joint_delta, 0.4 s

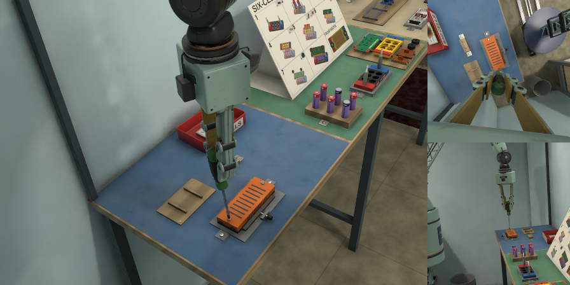R joints -11 32 128 0 20 129, 609 116 193, 1 0 -100, -88 47 0, 30. Torso joints 220. Base. Camera 186 601 771, 52 -58 -63, -78 -61 -8

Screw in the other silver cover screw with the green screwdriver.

R498496498492505500470 B500500500
